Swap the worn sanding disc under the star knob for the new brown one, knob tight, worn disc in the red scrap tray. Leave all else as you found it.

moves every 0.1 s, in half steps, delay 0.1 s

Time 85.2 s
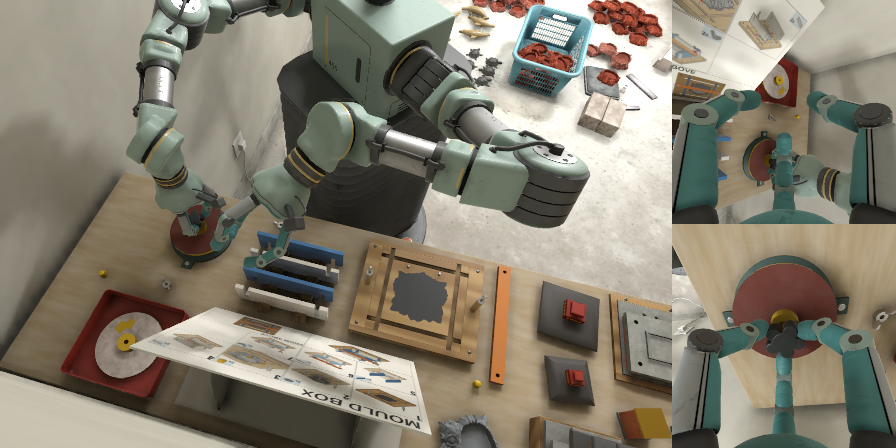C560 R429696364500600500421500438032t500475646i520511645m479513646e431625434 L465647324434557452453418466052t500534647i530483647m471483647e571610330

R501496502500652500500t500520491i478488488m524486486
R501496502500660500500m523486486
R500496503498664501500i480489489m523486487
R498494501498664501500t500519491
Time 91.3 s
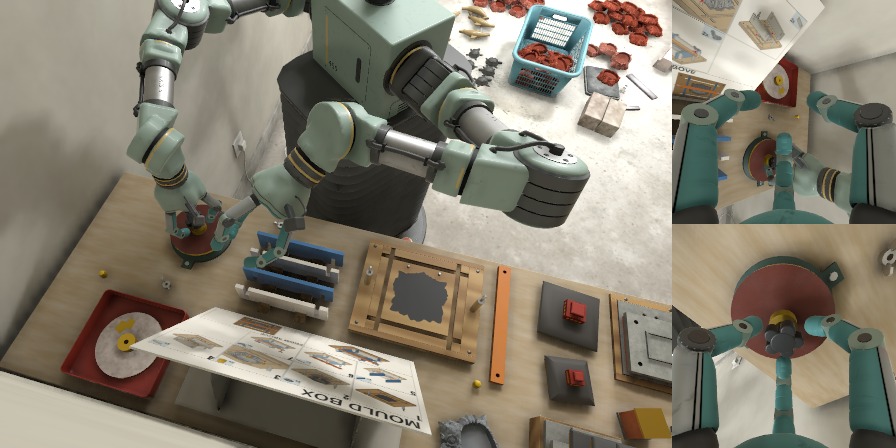C560 R429696364500600500401500489048t500468646i527516646m472516646e430625434 L465647324434557452453418466052t500534647i530483647m471483647e571610330

R501498504500432500500
hold
hold
hold
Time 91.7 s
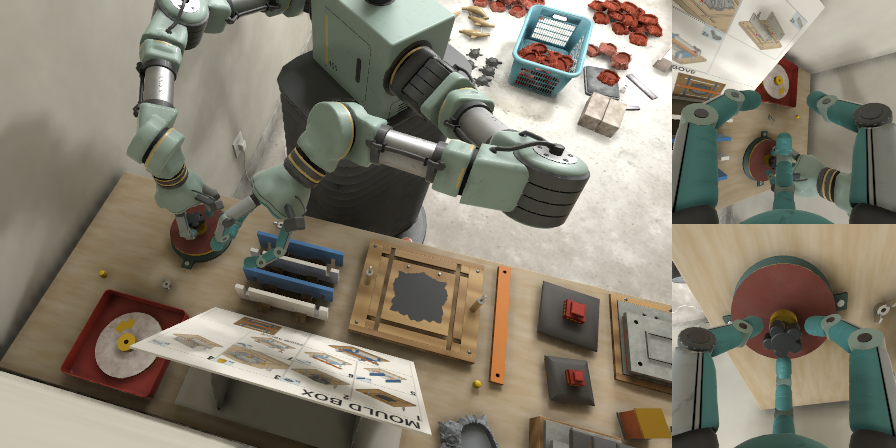C560 R429696364500600500417500444048t500468646i527516646m472516646e430625434 L465647324434557452453418466052t500534647i530483647m471483647e571610330

hold
Rt500504500i497498500m503499500
Rt500505500i496498500m504498500
Rt500505500i496498500
Rt500505500i496498500m503498500
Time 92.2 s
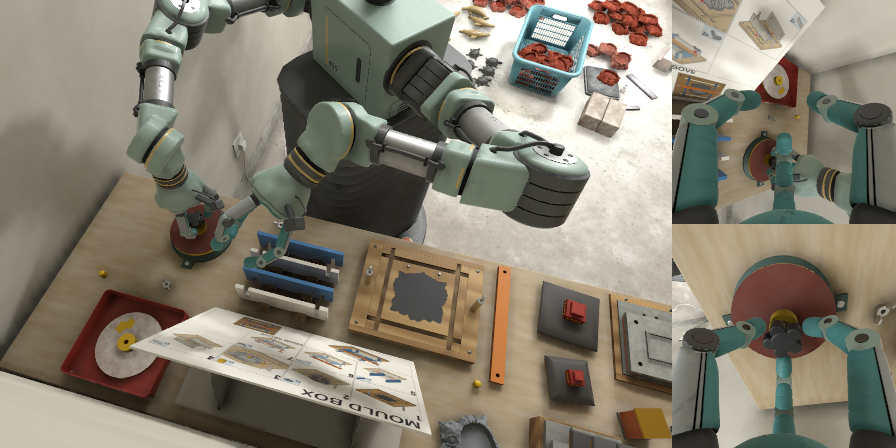C560 R429696364500600500418500443041t500472646i525514646m475514646e430625434 L465647324434557452453418466052t500534647i530483647m471483647e571610330

Rt500504500i496498500m503498500
Ri500499500m503498500
Rt500502499i497498498m503499499
Rt500508497i488493495m510494496
Rt500511495i485491493m514492493
Ri485491493
R503496503500508500500i486492494
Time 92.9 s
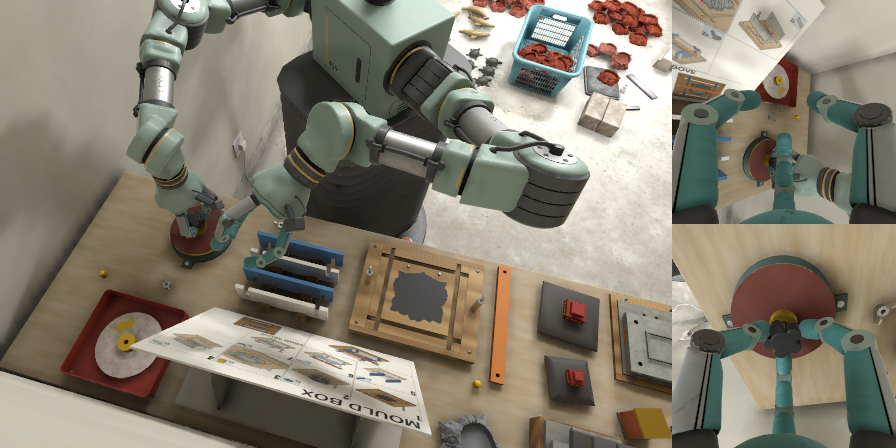C560 R429696364500600500418500443032t500477646i521513646m478512646e430625434 L465647324434557452453418466052t500534647i530483647m471483647e571610330

R503496503500546500500
R503496503500592500500t500510496i485491493m513492494
R503496503500630500500
R503496503500648500500
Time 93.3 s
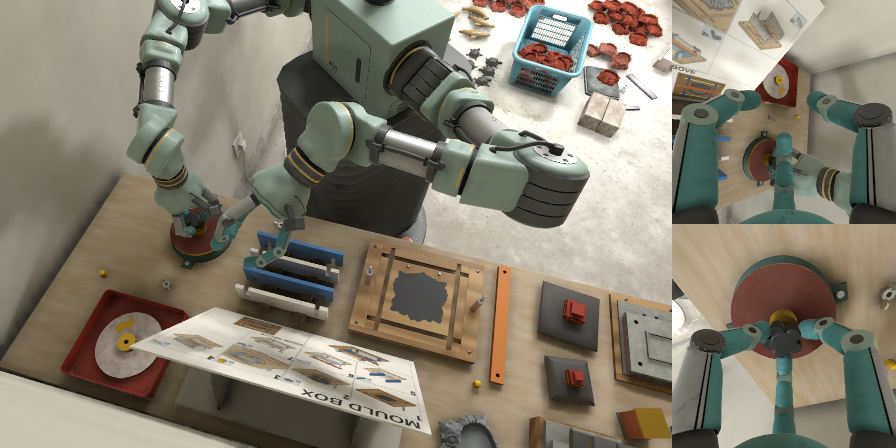C560 R429696364500600500406500466032t500477646i521512646m479513646e430625434 L465647324434557452453418466052t500534647i530483647m471483647e571610330

R503496503500656500500t500511496m514491494
R503496503500660500500t500513494i482490491m516490492
R503496503500662500500t500514494i480489490m518488491
R501496502500662500500i480488490m519488490
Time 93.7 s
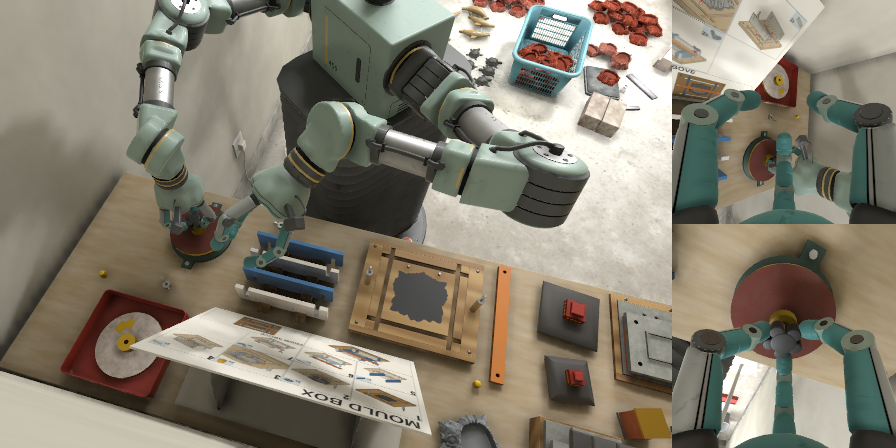C560 R429696364500600500410500544032t500478646i521513646m479513646e431625434 L465647324434557452453418467052t500534647i530483647m471483647e571610330

R501496502498662501500i481488490
R501496502498662501500m518489490
R501496502498660501500
R501496502498660501500t500512494i482488491m517489491
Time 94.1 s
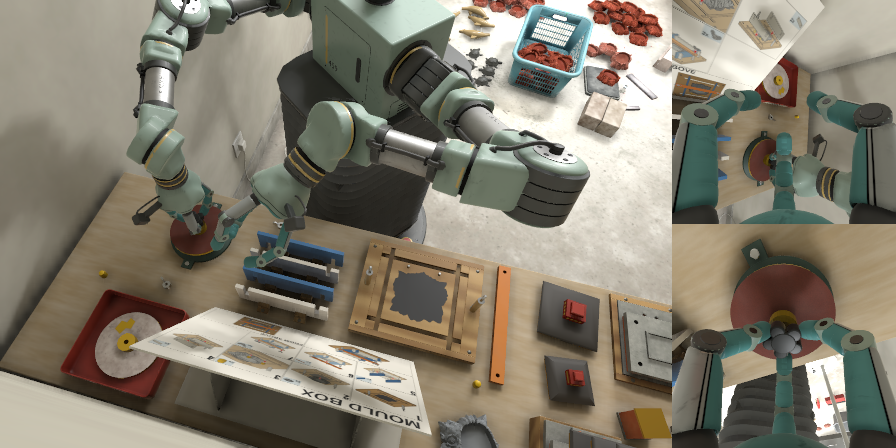C560 R429696364500600500473500596031t500478645i521513646m479513645e431625434 L465647324434557452453418467052t500534647i530483647m471483647e571610330

R501496502500660500500
R500496503500662500500
R500496503498662501500
R498496501498662501500t500514494i480488489m518488490
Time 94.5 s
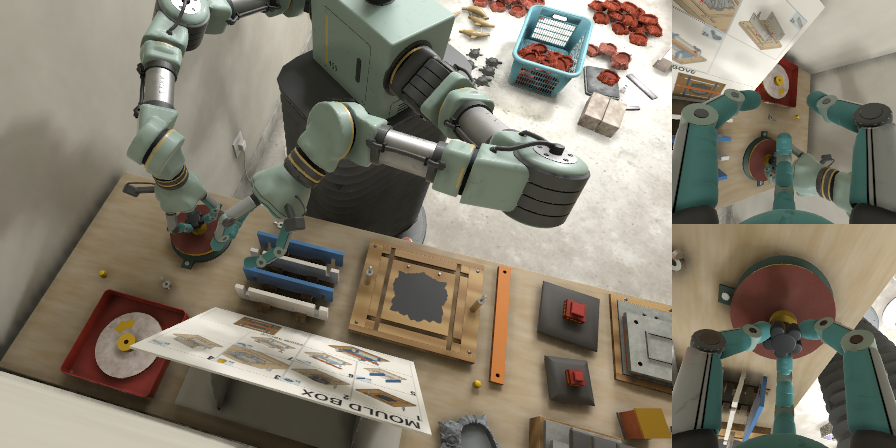C560 R430696364500600501553499585031t500478645i521513646m479513645e431625434 L465647324434557452453418466052t500534647i530483647m471483647e571610330

R498496501498662501500
R498496501498662501500i479488489m519487490
R498496501498662501500
R498496501498662501500
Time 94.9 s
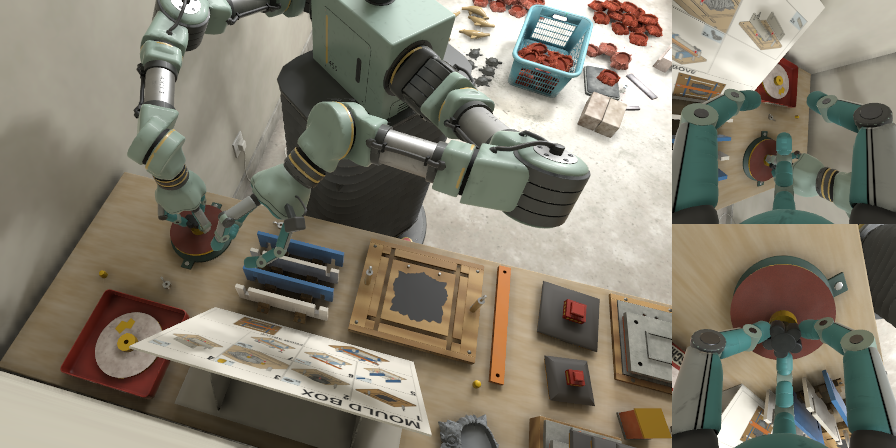C560 R430696364500600500598500518031t500478645i521512646m479513645e431625434 L466647324434557452453418466052t500534647i530483647m471483647e571610330

R498496504500662500500
R498496504500662500500i480488489m517488490
R498496504500662500500
R498496504498662501500t500513494i482490491m515489492
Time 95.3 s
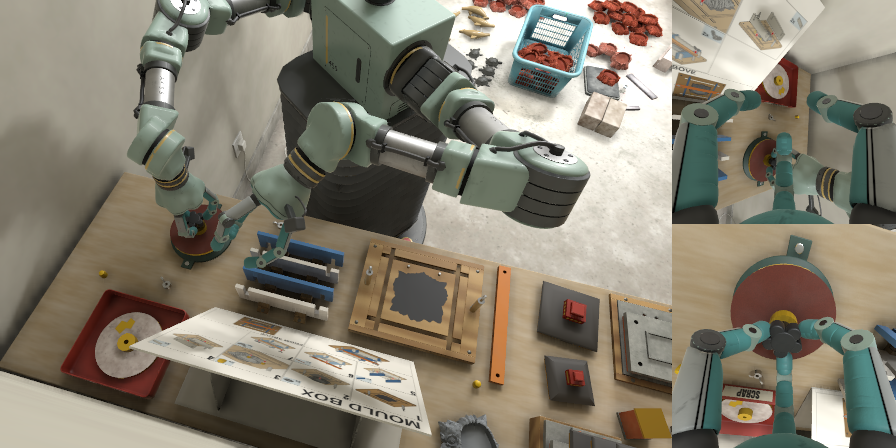C560 R430696364500600500579500439031t500478646i521512646m479512645e431625434 L465647324434557452453418466052t500534647i530483647m471483647e571610330

R498496504498662501500t500514494i480489490m517488491
R500496506498654501500t500512495i483490492m514490493
R500496506500614500500t500510496i485491493m512491494
R501496504500570500500t500512495i484490492m514489493
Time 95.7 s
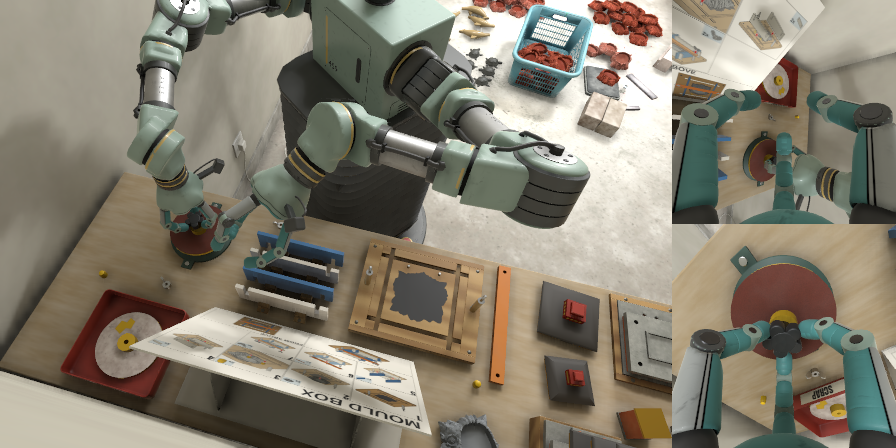C560 R430697364500600500509500400031t500478646i521512646m479512645e430625434 L465647324434557452453418466052t500534647i530483647m471483647e571610330

Rt500513494i482489490m516488491
Rt500514494i481489490m517488491
hold
hold
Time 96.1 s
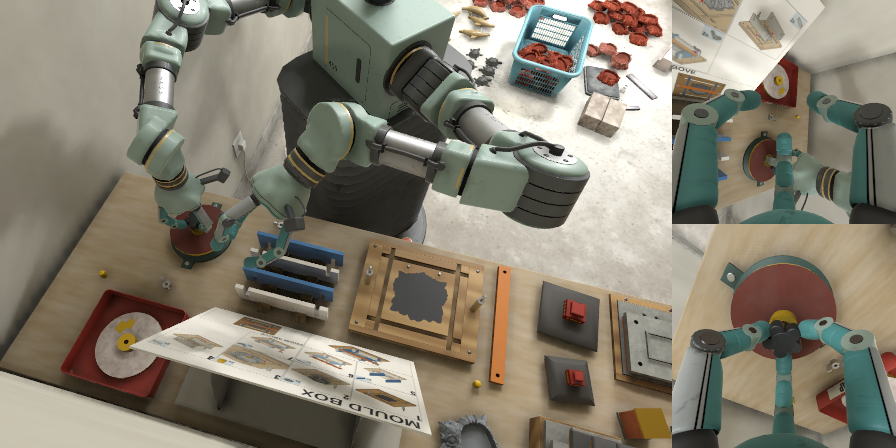C560 R429697364500600500488500401031t500478646i521512646m479512645e430625434 L465647324434557452453418466052t500534647i530483647m471483647e571610330

hold
R501496504500498500500t500510496i486491494m513491494
R501496504500494500500t500504498i495497498m505497498
R501496504500482500500t500499500i501500500m499500500
R501496504500466500500t500498500i502501500m498501500
R501496504500428500500t500497500i503501500m498502500
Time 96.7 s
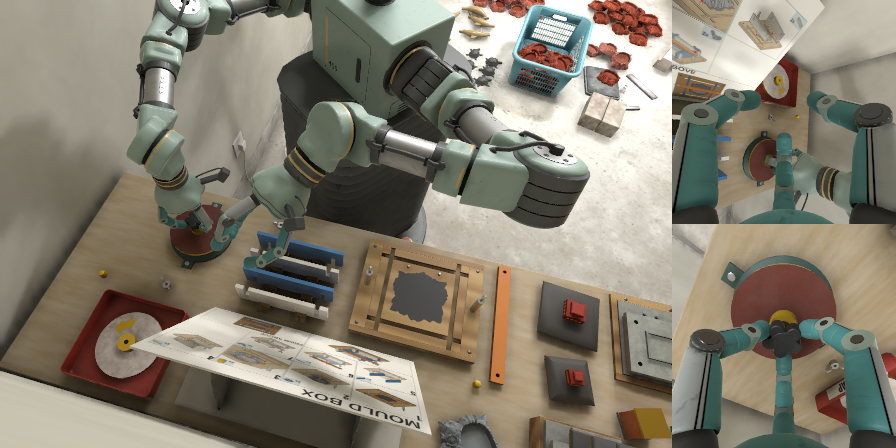C560 R430696364500600500490500400034t500476646i522513646m478513646e430625434 L465647324434557452453418466052t500534647i530483647m471483647e571610330

R501496504500392500500t500496500i503501500m497502500
R501498504500364500500t500493500i505502500m496502500
R500498503500352500500t500493500i503502500
R500498503500346500500t500496500i502501500
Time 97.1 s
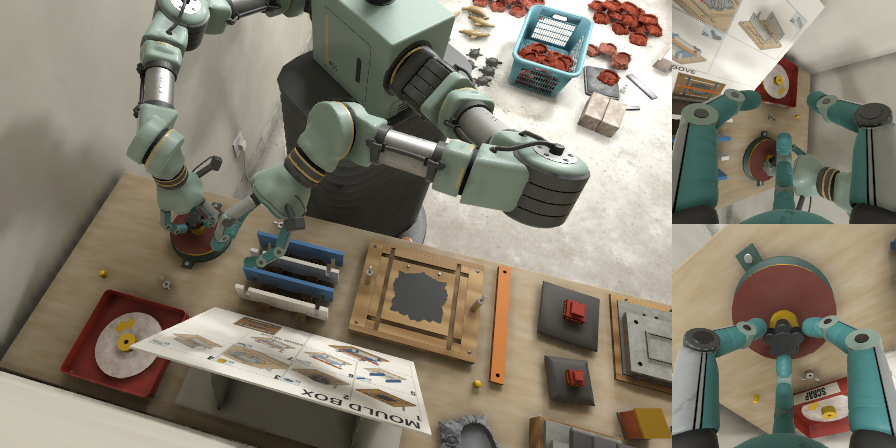C560 R430696364500600500526500403041t500472646i525515646m475514646e431625434 L465647324434557452453418467052t500534647i530483647m471483647e571610330

R500498503500344500500
R501498504500342500500i501500500m499501500
R501496504500342500500t500501501m499501501
R501496504500342500500
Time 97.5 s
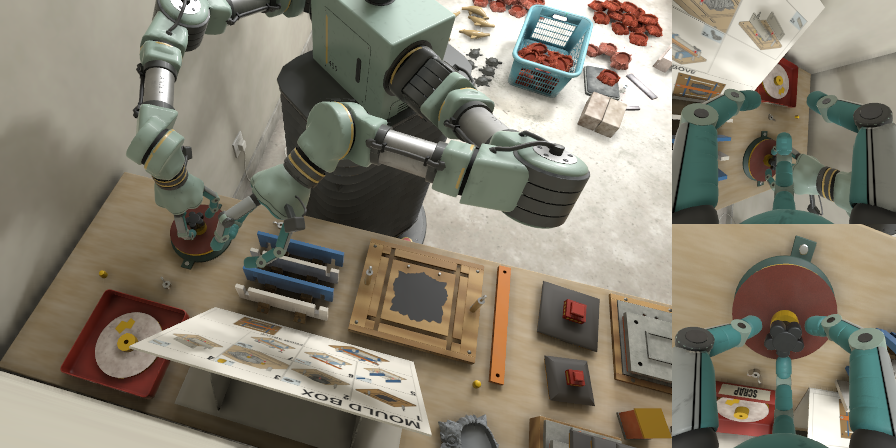C560 R429696364500600500592500460048t500467646i528516646m472516646e431625434 L465647324434557452453418466052t500534647i530483647m471483647e571610330

R501496504500342500500
R501498504500342500500
R501498504500344500500
R500498503499344498500
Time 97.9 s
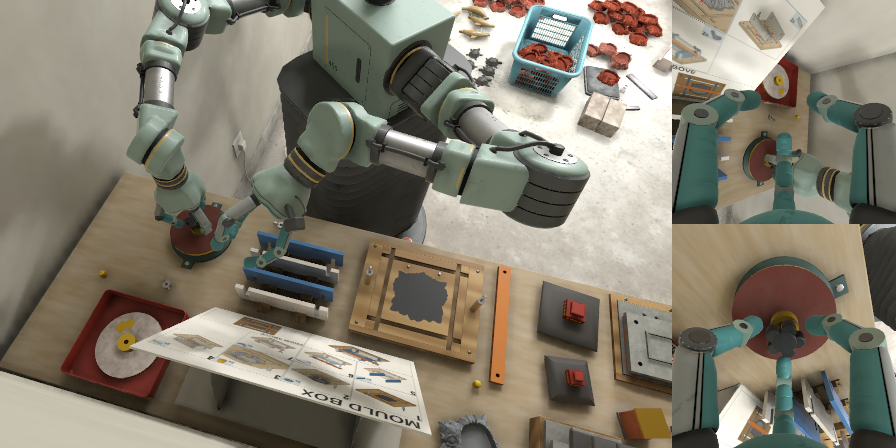C560 R429696364500600500592500540049t500468647i528516646m471516647e431625434 L465647324434557452453418466052t500534647i530483647m471483647e571610330

R500498503499344498500
R501498502500342500500
R503498503500342500500
R503496503500342500500
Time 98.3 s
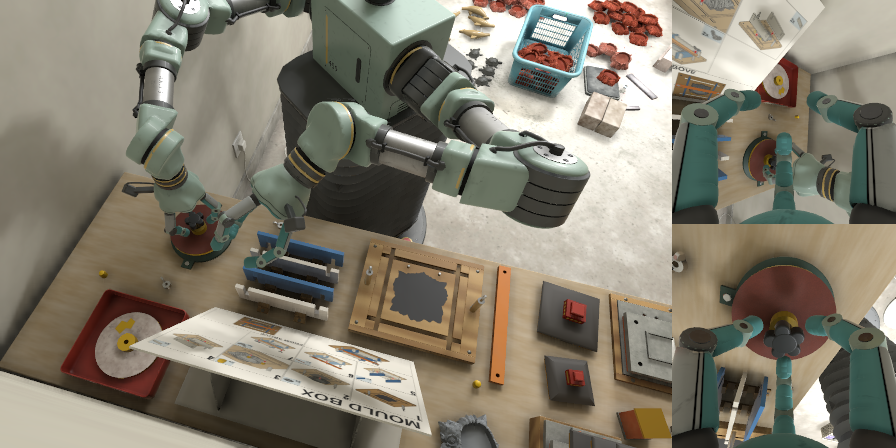C560 R429696364500600500534500594049t500468647i528516646m471516647e430625434 L465647324434557452453418466052t500534647i530483647m471483647e571610330

R501496504500342500500
R501496504500342500500
R501498504500342500500
R500498503500342500500
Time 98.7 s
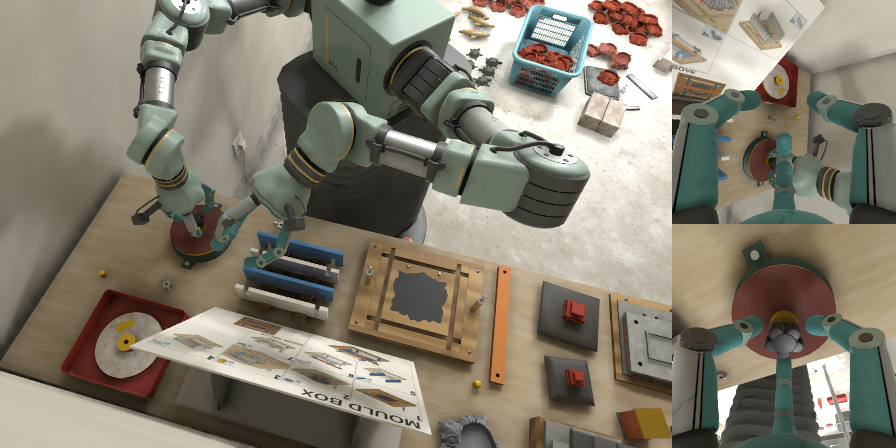C560 R430696364500600500464500593049t500468647i528516646m471516647e431625434 L465647324434557452453418466052t500534647i530483647m471483647e571610330

R500498503499342498500
R500498503499342498500
R501498504499342498500
R501496504500344500500
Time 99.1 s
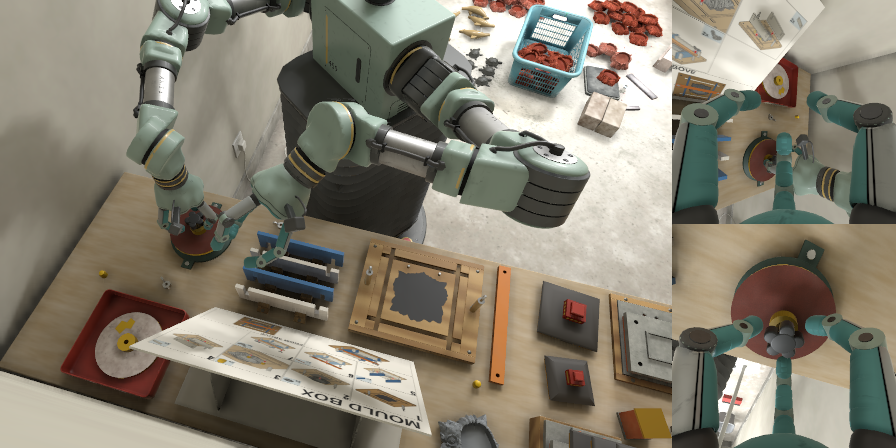C560 R429696364500600500407500537049t500468647i528516646m471516647e431625434 L465647324434557452453418466052t500534647i530483647m471483647e571610330

R501496504500350500500
R501496504500388500500
R501498504500432500500
hold
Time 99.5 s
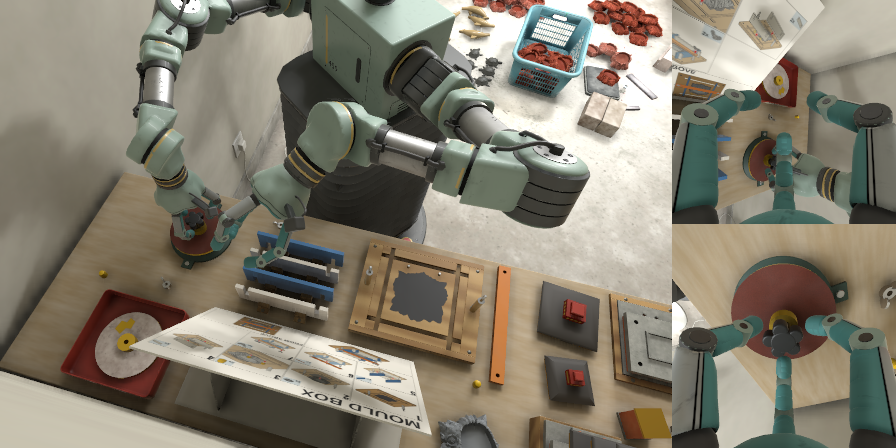C560 R429696364500600500412500453049t500468647i528516646m471516647e431625434 L465647324434557452453418466052t500534647i530483647m471483647e571610330

hold
hold
hold
Rt500505500i497498501m504498500
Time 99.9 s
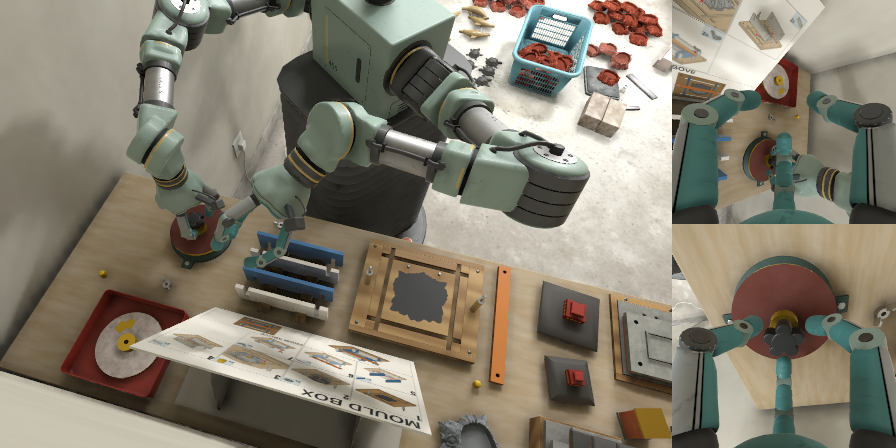C560 R429696364500600500419500441049t500468647i528516646m471516647e430625434 L465647324434557452453418466052t500534647i530483647m471483647e571610330

R501496502t500512500i490494501m511494500
Rt500508500i490494500
Rt500501499i494497499m505497499
Rt500508497i491495496m507496497
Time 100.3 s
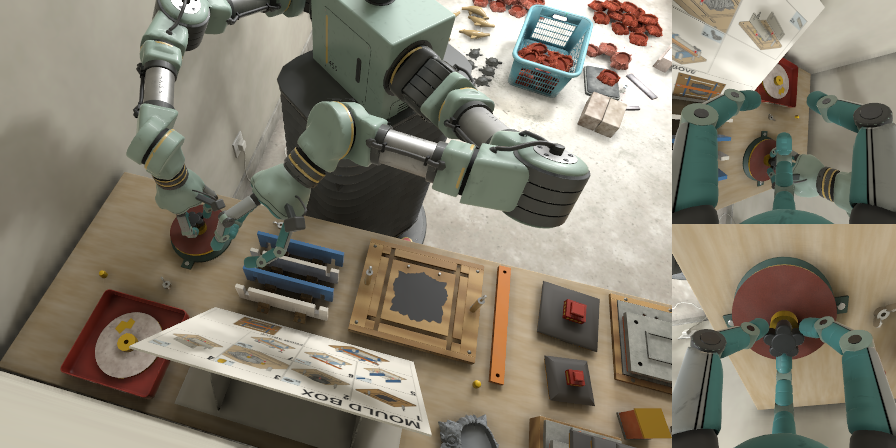C560 R430696364500600500419500442035t500474648i523513648m479512647e431625434 L466647324434557452453418466052t500534647i530483647m471483647e571610330

Rt500520491i479488488m519489489
R501496504500508500500t500525489i473485484m525486485
R498496504498546501500t500526487i471483481m527485482
R498496504498590501500t500528486i468482479m530483480
